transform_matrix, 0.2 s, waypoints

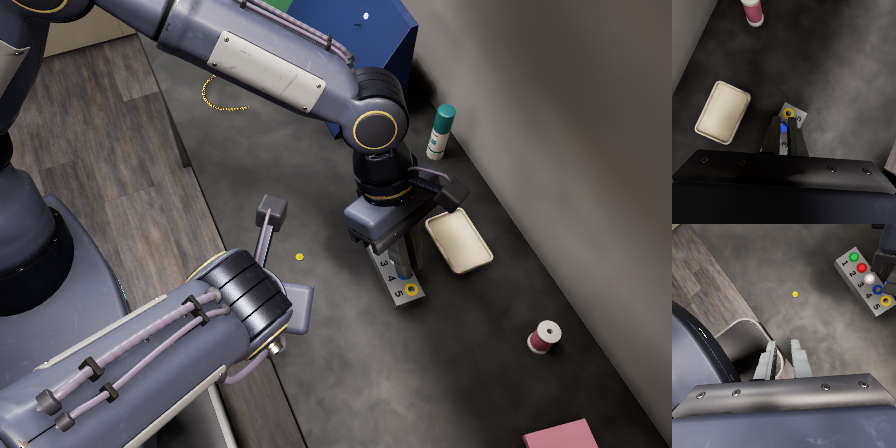R 340 -97 72, 19 37 -91, 85 -52 -4, 19. L 522 -112 50, 13 -38 -92, -94 -33 1, 9. Camera 276 -380 721, 24 45 -86, 91 -41 4
right matrix: 0.489 0.851 0.189 0.340 0.766 -0.523 0.374 -0.097 0.417 -0.039 -0.908 0.072; gripper: 0.019
left matrix: 0.309 -0.943 0.128 0.522 -0.862 -0.334 -0.382 -0.112 0.403 0.008 -0.915 0.050; gripper: 0.009

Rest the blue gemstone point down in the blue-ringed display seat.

right matrix: 0.468 0.860 0.205 0.339 0.784 -0.510 0.354 -0.097 0.409 -0.005 -0.913 0.071
left matrix: 0.305 -0.944 0.126 0.522 -0.872 -0.330 -0.361 -0.112 0.382 0.000 -0.924 0.046; gripper: 0.007
